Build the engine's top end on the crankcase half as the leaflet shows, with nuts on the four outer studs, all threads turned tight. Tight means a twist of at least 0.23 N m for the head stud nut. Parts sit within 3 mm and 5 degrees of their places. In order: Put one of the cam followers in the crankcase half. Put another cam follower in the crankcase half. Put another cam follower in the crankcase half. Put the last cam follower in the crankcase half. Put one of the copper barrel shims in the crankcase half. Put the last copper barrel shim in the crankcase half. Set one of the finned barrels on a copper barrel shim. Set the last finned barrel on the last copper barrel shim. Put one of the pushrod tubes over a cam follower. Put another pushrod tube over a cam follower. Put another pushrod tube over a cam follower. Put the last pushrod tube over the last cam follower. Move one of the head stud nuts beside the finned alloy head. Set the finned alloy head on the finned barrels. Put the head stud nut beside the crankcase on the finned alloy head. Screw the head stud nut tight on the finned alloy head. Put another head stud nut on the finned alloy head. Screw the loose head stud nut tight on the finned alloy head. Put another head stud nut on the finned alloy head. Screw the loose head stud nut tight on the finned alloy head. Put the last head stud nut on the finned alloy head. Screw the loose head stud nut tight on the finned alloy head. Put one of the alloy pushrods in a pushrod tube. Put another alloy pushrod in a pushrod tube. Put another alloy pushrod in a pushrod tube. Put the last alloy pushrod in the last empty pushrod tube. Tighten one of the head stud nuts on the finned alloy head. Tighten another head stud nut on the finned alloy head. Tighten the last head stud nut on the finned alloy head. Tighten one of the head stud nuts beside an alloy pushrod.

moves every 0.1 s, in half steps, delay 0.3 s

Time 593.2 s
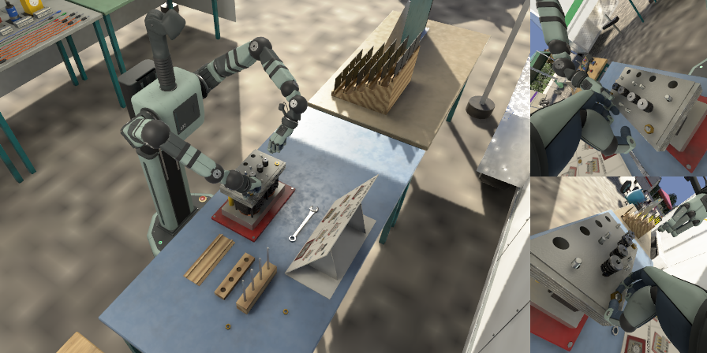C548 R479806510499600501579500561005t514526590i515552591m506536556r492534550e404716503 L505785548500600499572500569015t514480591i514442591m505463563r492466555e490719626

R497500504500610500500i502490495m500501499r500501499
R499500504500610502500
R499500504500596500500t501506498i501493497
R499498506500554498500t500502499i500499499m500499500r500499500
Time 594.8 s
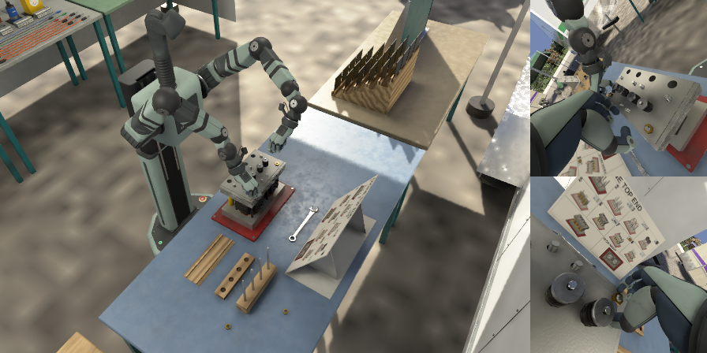C548 R479806510499600500575501434011t514522591i515556592m506536557r492534551e414706525 L506785549500600499572500569015t514480591i514442591m505463563r492466555e490719626

R496500497502390500500e459540418
R498498500500390498500r500500501
R498498502500390498500
R499498504500390500500
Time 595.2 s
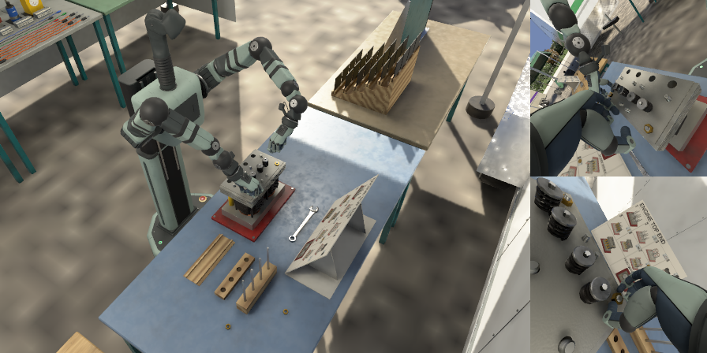C548 R479806510498600500600502496011t514522591i515556592m506537562r492534555e403711508 L505785549501600499572500569015t514480591i514442591m505463563r492466555e490719626

R500500502502390500500
R500500502502390500500
R498500502500404500500t500503500i500497500
R495498503500448500500t500505500i500495500
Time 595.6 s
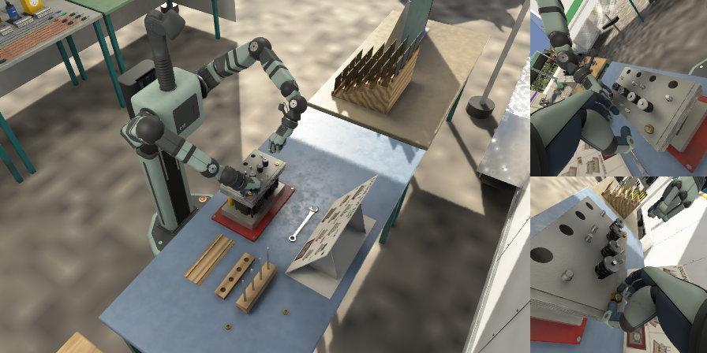C548 R479806510499600500569501572011t514522591i515556592m506537562r492534555e408720502 L505785549501600499572500569015t514480591i514442591m505463563r492466555e490719626

R495498503500486500500i500495500
Ri500495500
Rt501501499i501497498
Rt501505497i501494496m500500498r500500498
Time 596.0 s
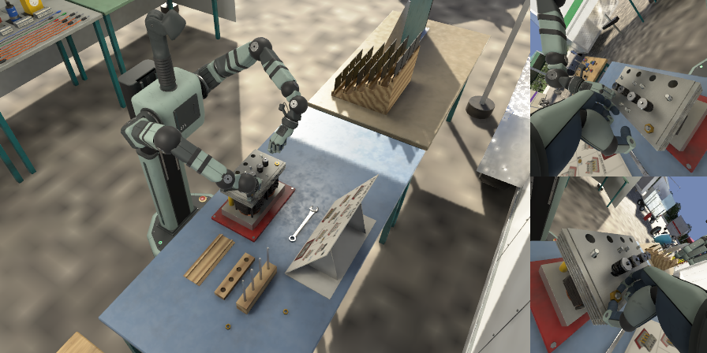C548 R480806510500600500521500598007t514525591i515553592m506537562r492534555e415727503 L506785548500600499572500569015t514480591i514442591m505463563r492466555e490719626

Rt502509495i502491494m500500497
R496498501500500500500r500500497
R496498501500514500500t501509496i502490495m500500497
R496498501500556500500r500500498
